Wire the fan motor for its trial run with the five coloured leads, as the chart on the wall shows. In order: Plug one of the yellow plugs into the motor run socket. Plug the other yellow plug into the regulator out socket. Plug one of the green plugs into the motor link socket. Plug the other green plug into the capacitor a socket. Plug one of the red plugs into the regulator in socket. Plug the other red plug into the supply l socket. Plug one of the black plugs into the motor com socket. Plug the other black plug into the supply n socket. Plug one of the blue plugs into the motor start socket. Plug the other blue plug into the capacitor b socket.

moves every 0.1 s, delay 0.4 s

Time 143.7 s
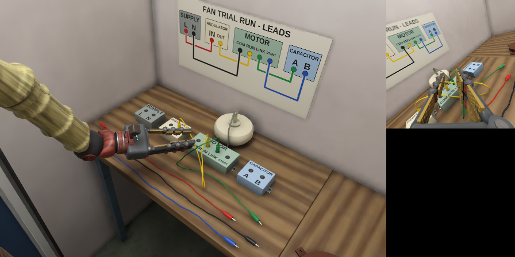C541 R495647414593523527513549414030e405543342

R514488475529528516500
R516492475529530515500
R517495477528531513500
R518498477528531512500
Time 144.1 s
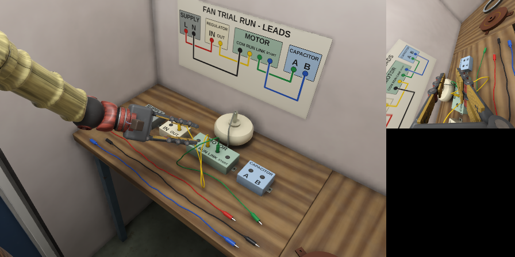C541 R499637406591541511471579445030e404532335

R518501477527532511500
R519504478526533510500
R520507480524534509500
R520510481523534508500
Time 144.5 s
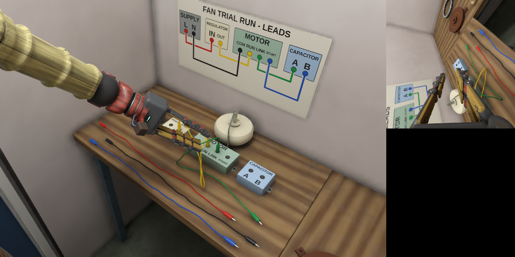C541 R506634397581558495442581498030e408527332

R521512482523535507500
R521514482522536507500
R522516483521536507500
R522518486520536506500
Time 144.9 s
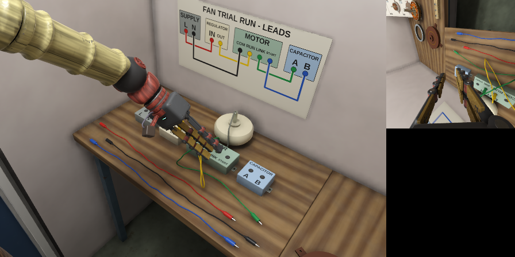C541 R513636389568571485442566547030e413527333

R523520487519537505500
R523523488518538506500
R523526489518538506500
R522528490517538506500
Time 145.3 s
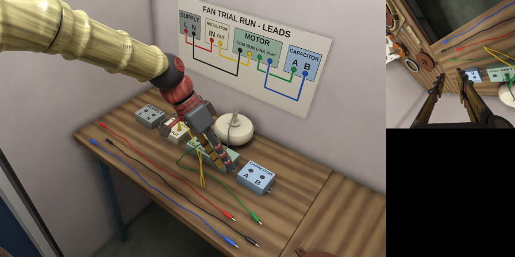C541 R523643382547585479477535591030e427531335

R521530491515539506500
R520532493514538506500
R518534494513536507500
R515533495511531506500
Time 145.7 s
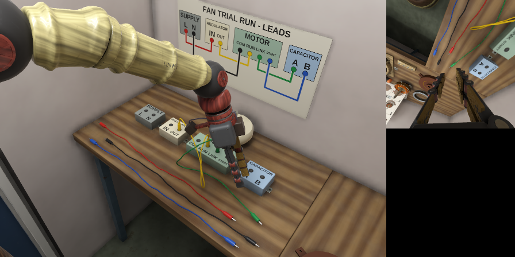C541 R533652378527594481528511595030e442540336

R510528497507522504500
R505521498504514502500
R502512499
R500506500501502500500
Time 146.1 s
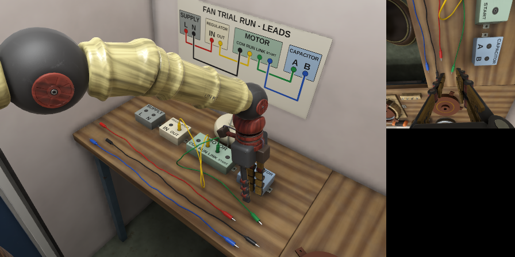C541 R541666376509599489573501569030e456553335

Re503498501
hold
R499500499
hold
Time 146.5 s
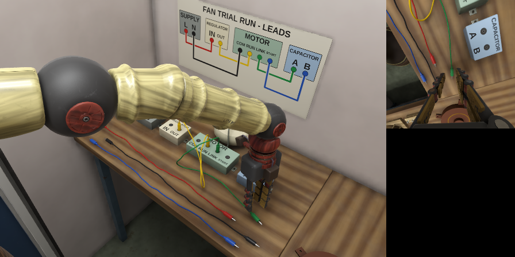C541 R544673375504600493584500555030e460558335

hold
hold
R498500501
hold
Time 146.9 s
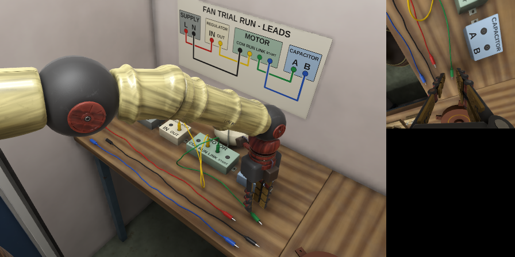C541 R544674375504600493584500554030e460557335

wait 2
R500506501501500500492
R500512501
R500520501
R501523502
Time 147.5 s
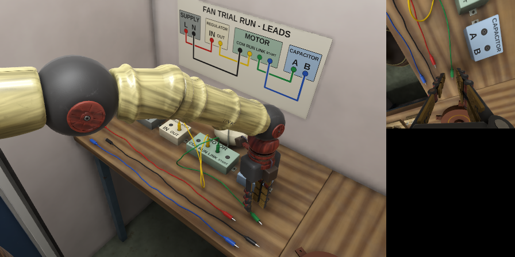C541 R544674376504600493584500555030e460557335

R500523501
R500518500
R500511499
R500507499
